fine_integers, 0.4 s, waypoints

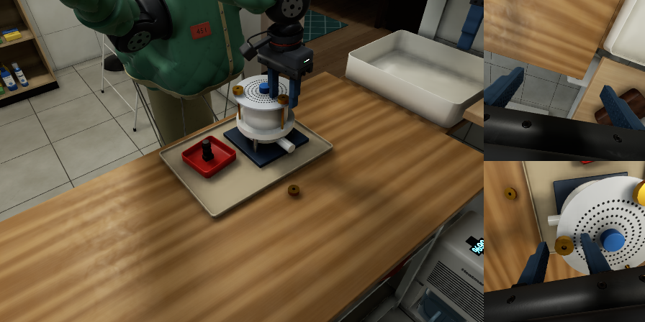R 623 -164 166, 1 1 -100, -100 -1 -1, 47. L 886 55 321, 0 0 -100, 0 100 0, 110. Camera 1071 -658 604, -56 46 -69, 67 75 -5
62270,-16390,16594,-22309,22011,8,4654,88564,5515,32112,1,-31404,-43,11000

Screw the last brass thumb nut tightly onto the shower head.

62348,-16371,17854,-22282,22052,11,4631,88569,5550,32100,-1,-31401,-51,11000
